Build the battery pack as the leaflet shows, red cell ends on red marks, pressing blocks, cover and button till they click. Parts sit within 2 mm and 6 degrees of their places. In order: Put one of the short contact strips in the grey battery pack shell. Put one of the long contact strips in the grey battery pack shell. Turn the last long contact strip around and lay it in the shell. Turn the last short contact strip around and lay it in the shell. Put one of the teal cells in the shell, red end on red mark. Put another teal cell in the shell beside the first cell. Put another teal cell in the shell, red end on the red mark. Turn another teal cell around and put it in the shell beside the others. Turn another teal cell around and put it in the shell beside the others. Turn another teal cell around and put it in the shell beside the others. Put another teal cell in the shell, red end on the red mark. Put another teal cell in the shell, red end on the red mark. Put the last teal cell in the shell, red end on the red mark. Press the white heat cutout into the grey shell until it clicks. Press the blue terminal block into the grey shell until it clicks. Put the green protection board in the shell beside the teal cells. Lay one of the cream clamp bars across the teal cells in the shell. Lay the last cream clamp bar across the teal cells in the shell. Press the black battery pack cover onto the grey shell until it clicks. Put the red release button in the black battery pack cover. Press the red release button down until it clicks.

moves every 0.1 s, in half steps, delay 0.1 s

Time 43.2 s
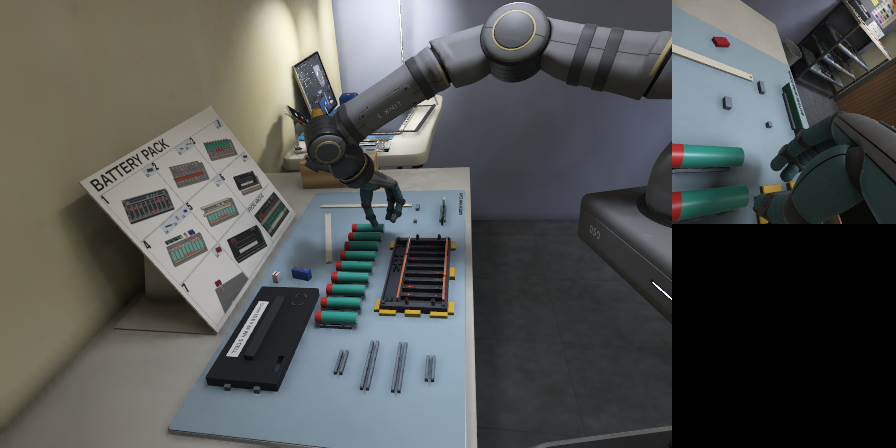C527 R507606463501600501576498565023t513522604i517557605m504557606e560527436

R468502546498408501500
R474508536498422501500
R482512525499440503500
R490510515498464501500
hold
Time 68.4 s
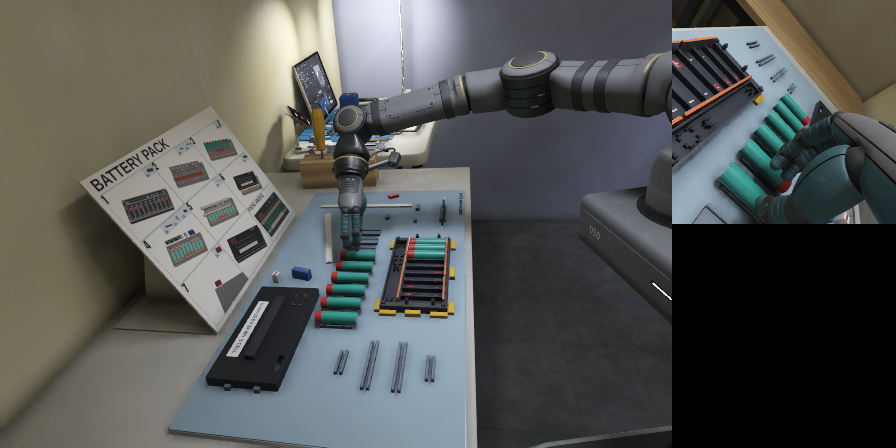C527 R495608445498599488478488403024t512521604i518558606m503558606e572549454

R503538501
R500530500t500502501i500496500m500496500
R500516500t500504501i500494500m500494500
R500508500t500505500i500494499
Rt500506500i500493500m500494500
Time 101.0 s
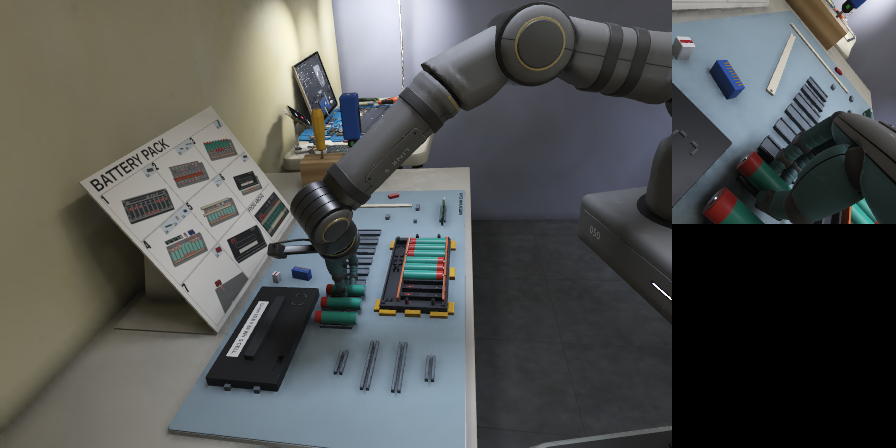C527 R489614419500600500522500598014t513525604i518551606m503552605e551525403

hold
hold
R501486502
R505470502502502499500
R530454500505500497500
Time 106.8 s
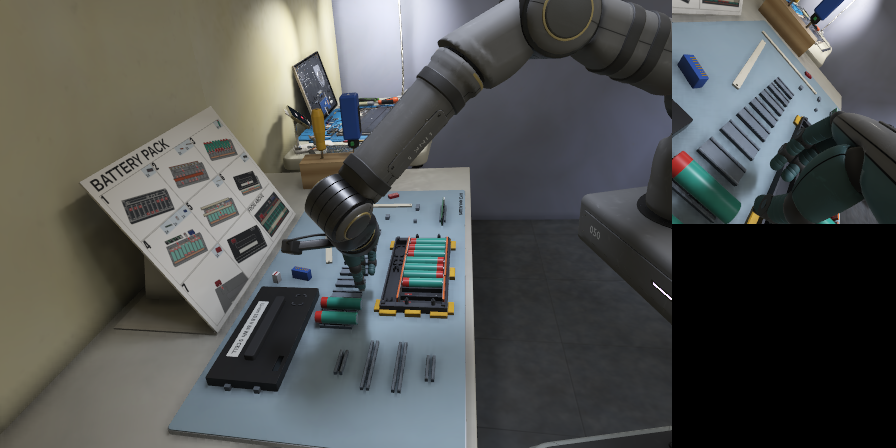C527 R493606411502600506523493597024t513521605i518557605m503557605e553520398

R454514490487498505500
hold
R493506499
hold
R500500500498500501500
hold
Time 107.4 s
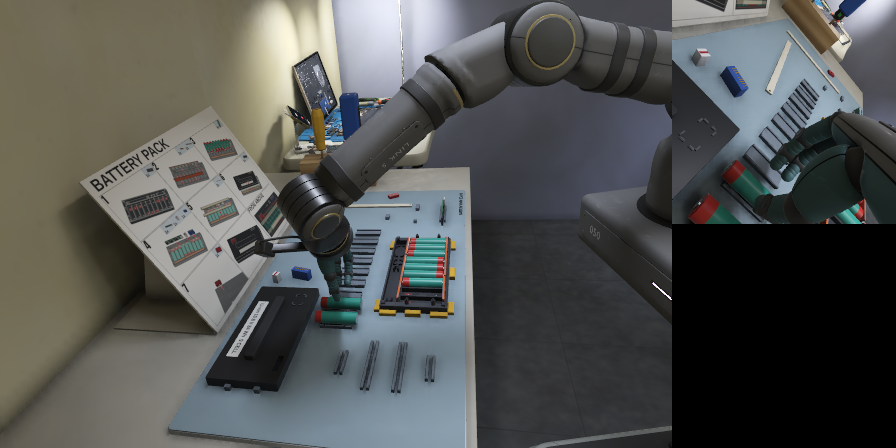C527 R487608410500600501522499598024t513521605i518557605m503557605e552525399

R499502503
R499516503
R499532503
R499538503
R499532503t500503500i500498500m500498500
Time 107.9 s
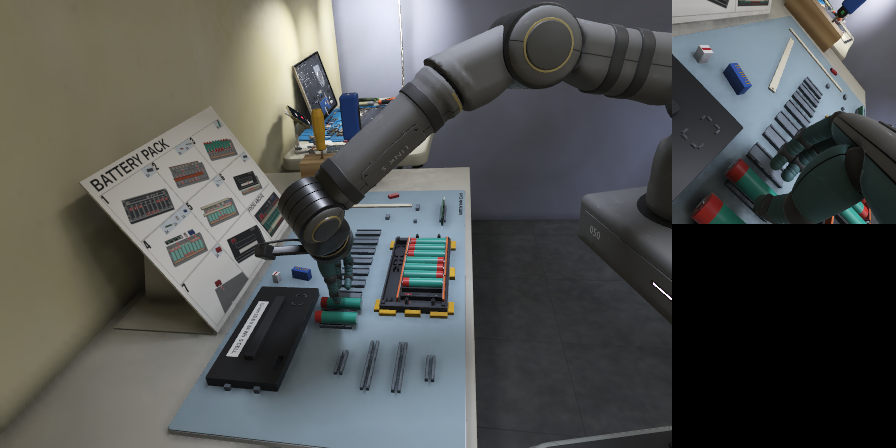C527 R487611410500600500522500598024t513521605i518557605m503557605e551527399

R501518502t500506500i500496500m500495500
hold
Ri500496500m500495500
Rt500500499i500496500m500495500
Ri500496500m501500500
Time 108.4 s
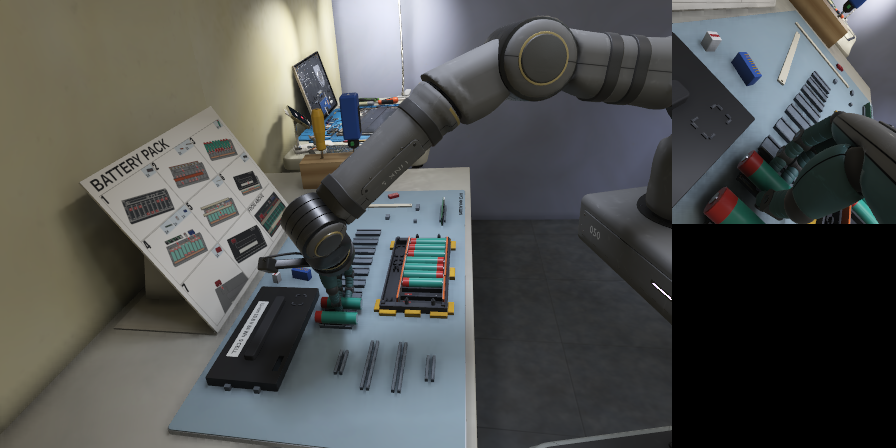C527 R487614410500600500522500598016t513525605i518553605m503553605e550529399

Rt500506498i499499499m500499499
Rt501512498i499497499m500499499
Rt501516496i499495498m500496499
Ri500493498m500496498
Rt501513496m500495498
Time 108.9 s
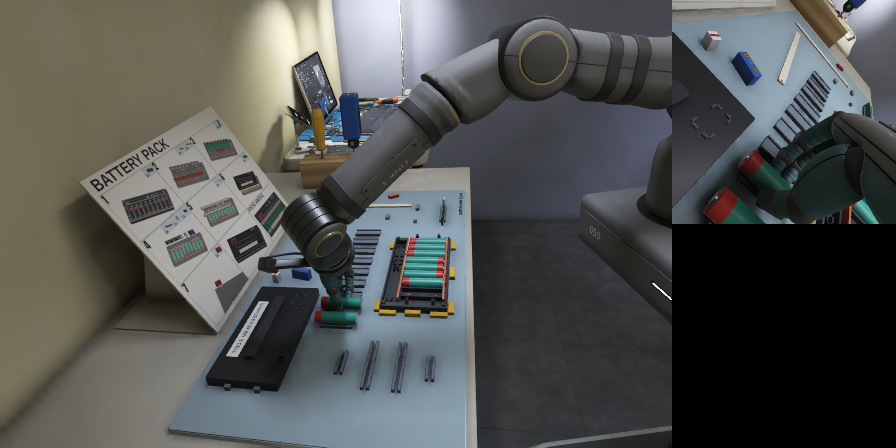C527 R487614410500600500522500598014t513526605i517553605m503553606e550529399

hold
hold
R501486502
R505470502
R529454503504498498500
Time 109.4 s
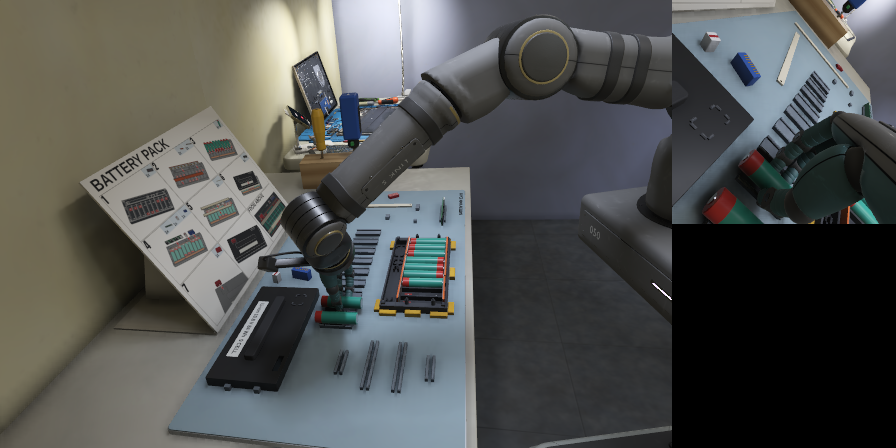C527 R487612410500600500522500598013t513527604i518553605m503553605e551527399

R561448504508498494500e531424495
R601462507516496487500
R628480507521494484500
R632498509525494482500
R617506508523494483500
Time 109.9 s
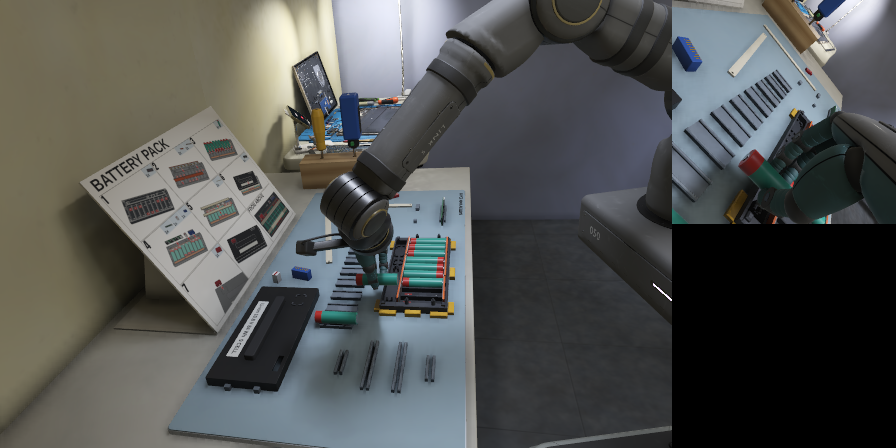C527 R507606412507599511518488598013t513527604i518553605m503553605e559511397

R581514507521496484500
R547518502516496487500
R519516501
hold
R501502502502500499500
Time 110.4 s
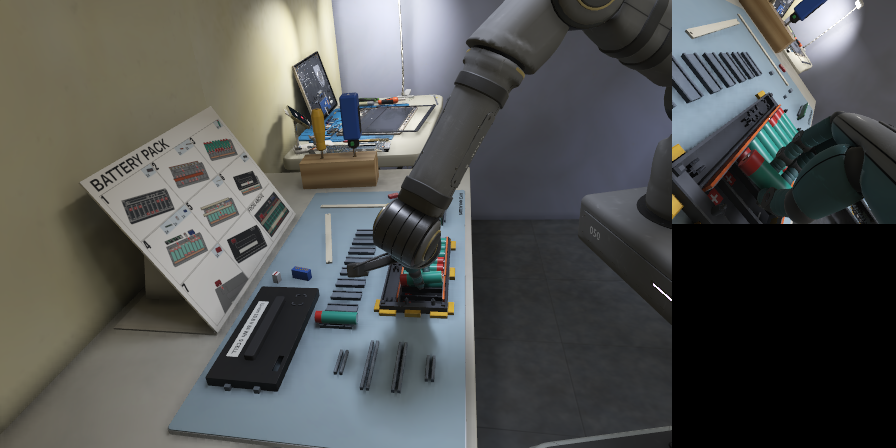C527 R519609413515596522514476596013t513527604i518553605m503553605e559510394

hold
hold
hold
R500504500500504500500
R499508503500506500500
R497510504500506500500
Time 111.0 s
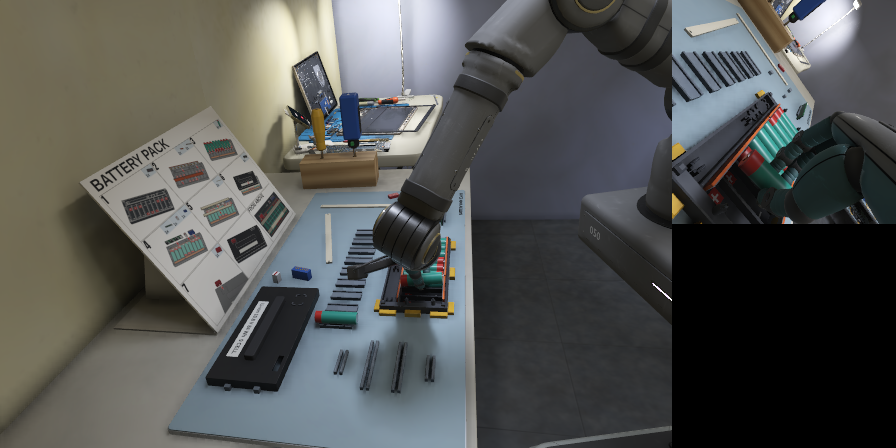C527 R518609413515596522516475596013t513527604i518553605m503553605e559511394

R496506505
R496506502502502504500
R498506501501500506500
R502510499503500510500
R504510500503500514500
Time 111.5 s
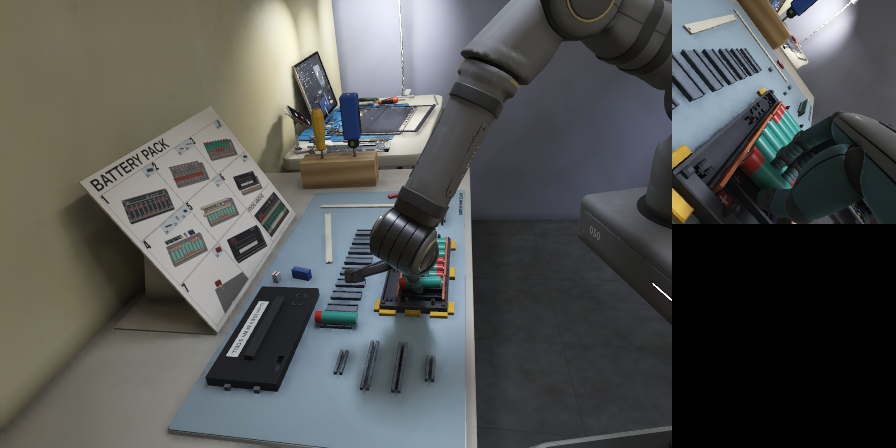C527 R518611413513597523518475595013t513527604i518553605m503553605e558513394

R504508500502500512500
R504504500501500511500
hold
hold
Rt500512497i499492497m501495498
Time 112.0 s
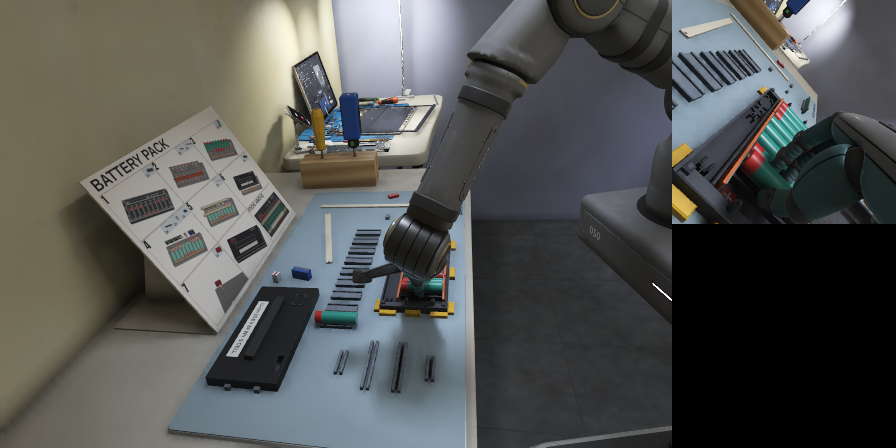C527 R519612413506597524520475595013t513527604i518553605m503553605e559512393

hold
hold
hold
Rt501506498i500497499m500497499
Rt501500500i500501500m499500500
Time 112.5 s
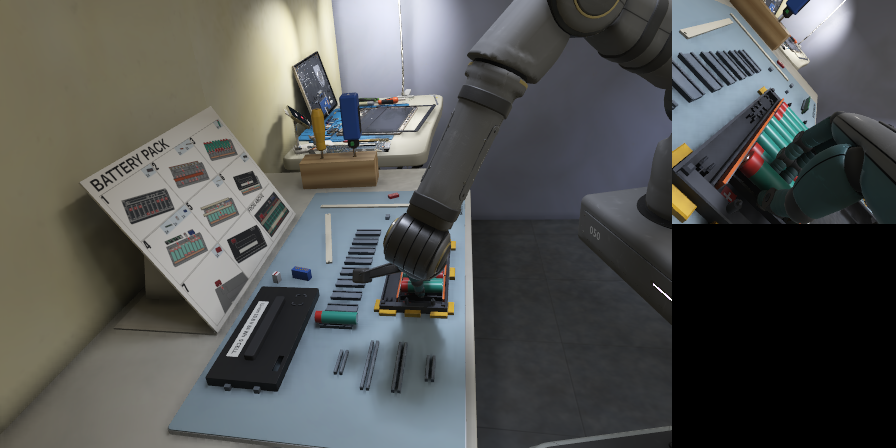C527 R519612413506597524520475595014t512526605i517552605m504553605e559512393

Rt500499500m500501500
Rt500499500i500502500m500502500
Rt500498500i500502500m500503500
Rt500498500i500503500m500503500
Rt500496500i500503500
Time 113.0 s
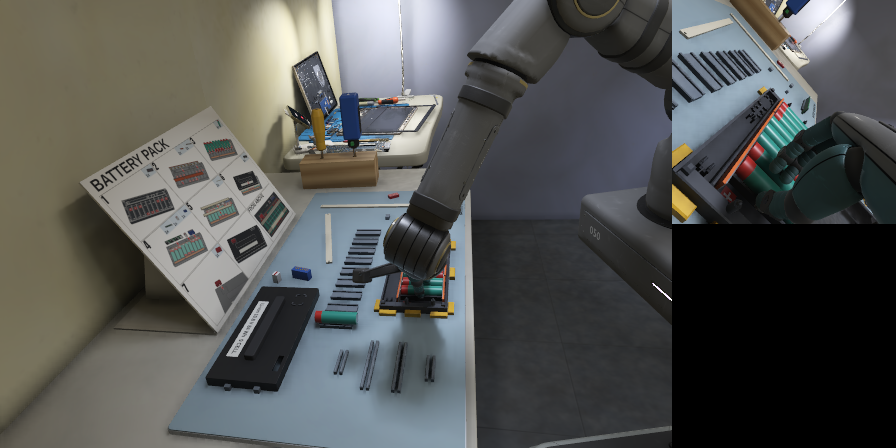C527 R519612413506597524520475595019t512523605i517555605m503556605e559512393

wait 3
Ri500502501
hold
hold
R501488502i500503500
R496474500
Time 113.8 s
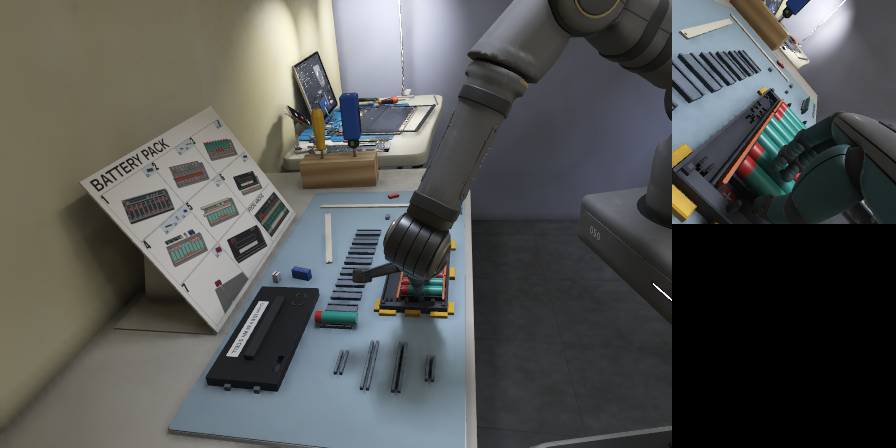C527 R519612413506597524520475595024t512520605i517557605m503557605e559511393

R473462492498500501500i500501500
R446462483494500501500t500501500i500499500
R421474474488500502500
R411486473484502504500
R407496470480502504500
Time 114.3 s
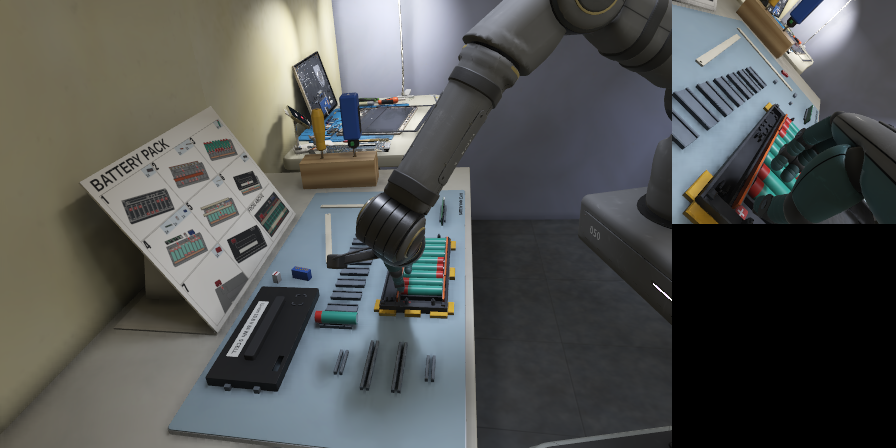C527 R507606409505598519521481596023t512521605i517557605m503557605e558513394

R405500471479500507500
R404502469479500507500
R408504472480500506500
R430508478482500505500
R455514488487500505500
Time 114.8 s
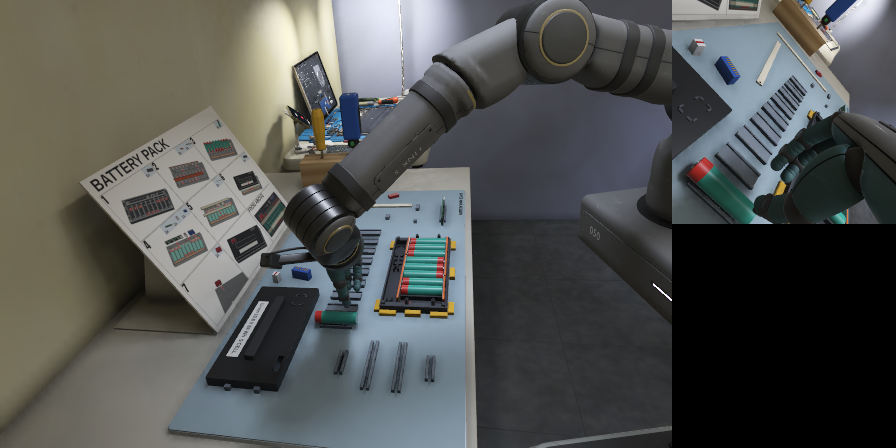C527 R487606402502600504522496597023t512521605i517557605m503557605e551527394

R479512495491500505500
R493506499
hold
hold
R499518503
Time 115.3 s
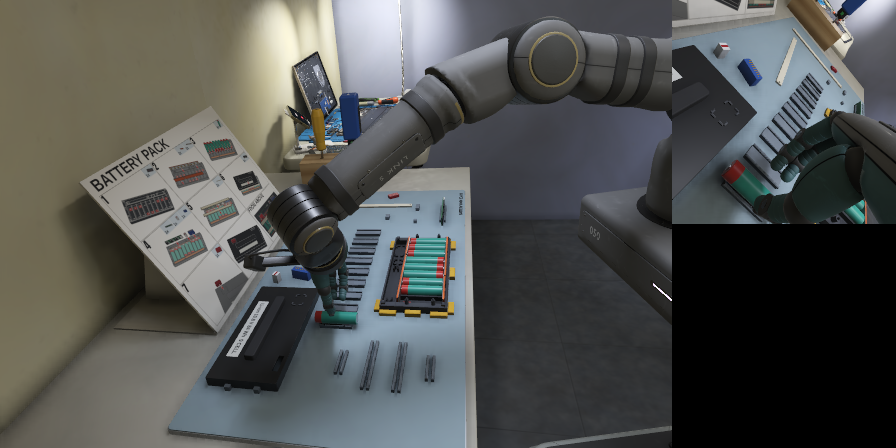C527 R485608401500600500522500598023t512521605i517557605m503557605e551529395

R499534503
R499540503
R499530503t500505499i500498500m500497500
R501518502t500507499i500496500m500495500
Ri500496500m500495500
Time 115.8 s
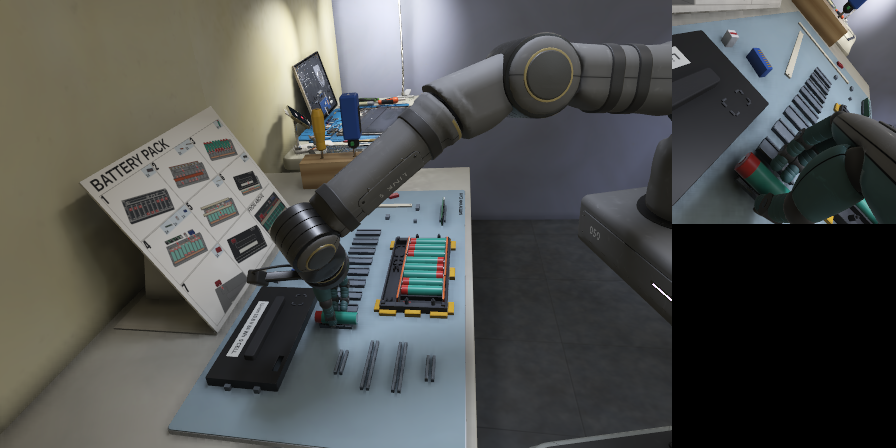C527 R485614401500600500522500598018t512524605i517556605m503554605e550533395

Rt500499500i500496500m500495500
Rt500499500i500496500m500499500
Ri500495500
Ri500499500m500499499
Rt501506499i500498499m500497499
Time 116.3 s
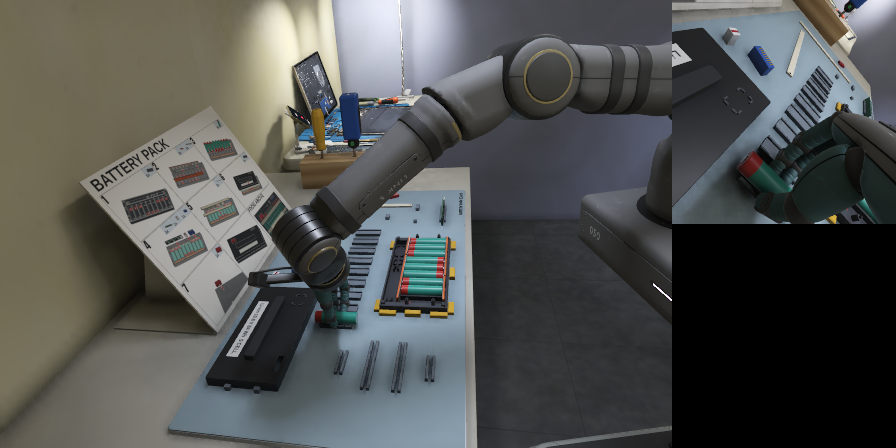C527 R485614402500600500522500598016t512523605i517551606m503552606e550533395

Rt501511497i500496498m500496498
Rt501514496i500493497m500495498
hold
hold
R500484500
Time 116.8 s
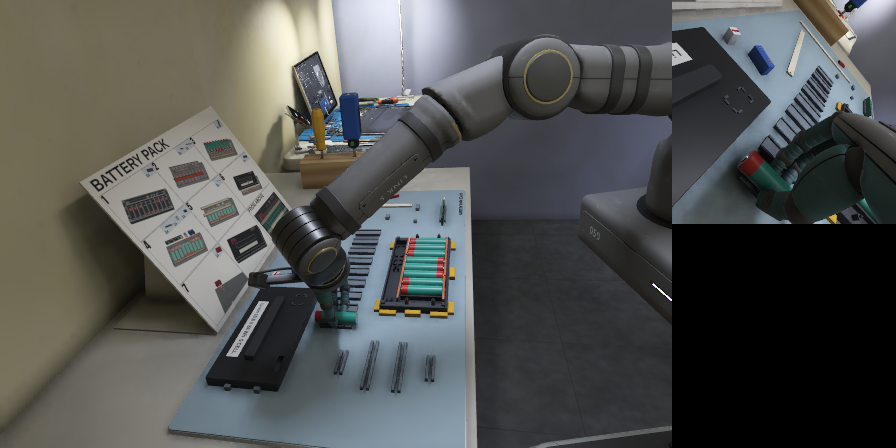C527 R485615401500600500522500598014t513525604i518551605m503551605e550533395

R503468501
R522452504504500498500e513448500
R546448510504500495500e523424501
R571462514509500491500
R587480519512500489500
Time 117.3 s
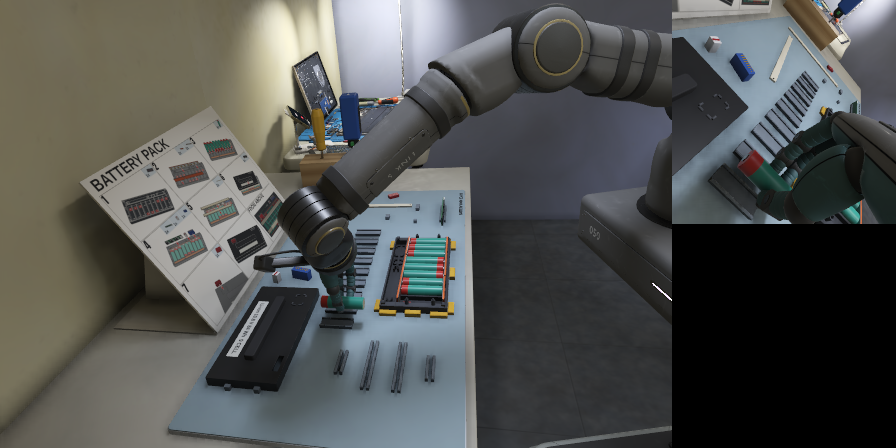C527 R491606402502600502522497598014t513525604i518551605m503551605e553522395

R596494519514498488500
R599500520514498488500
R601502519514498488500
R593508518513500486500
R571514514512500489500
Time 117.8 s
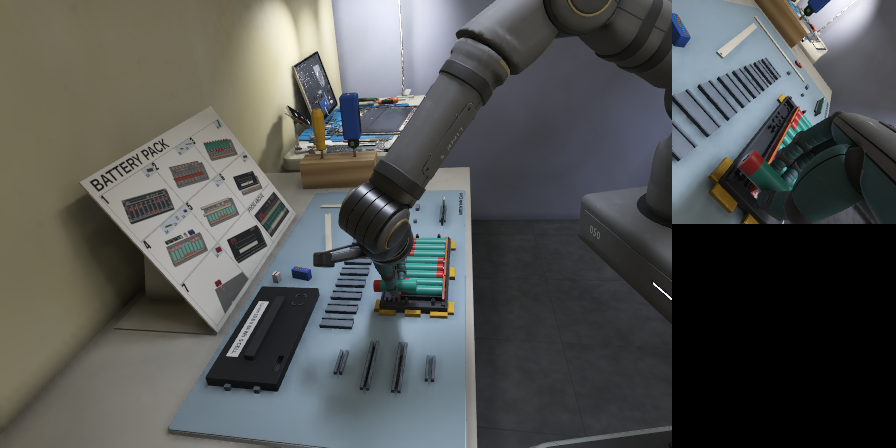C527 R512606407510599513520486597014t513525604i518551605m503551605e559510395

R541520510510500490500
R518516504
R505508502
hold
hold
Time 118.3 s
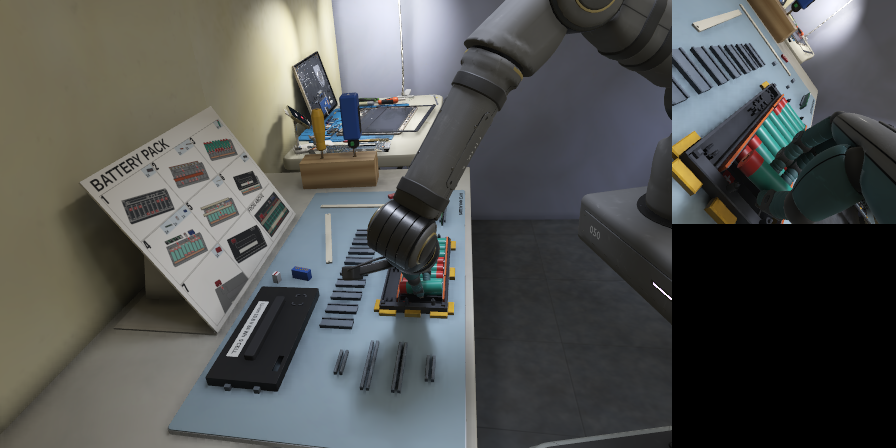C527 R518609408514597517519480596014t513525604i518551605m503551605e559511394

hold
R498504501501502497500
R499508503500502496500
R496510502
R493508504
R495506503500500504500
R498506501502500508500
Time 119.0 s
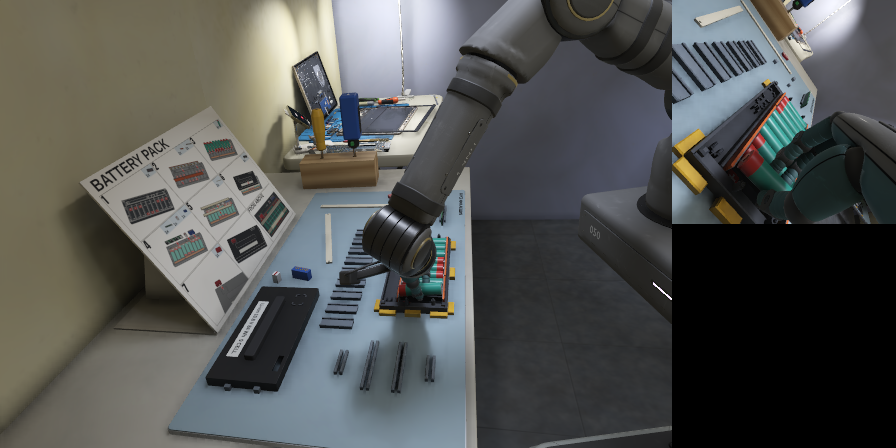C527 R517611408516597517519480596014t513525604i518551605m503551605e557513394

R502508499502500512500
R506510499502500512500
R504506500502500512500
R504502500
R503502501501500506500
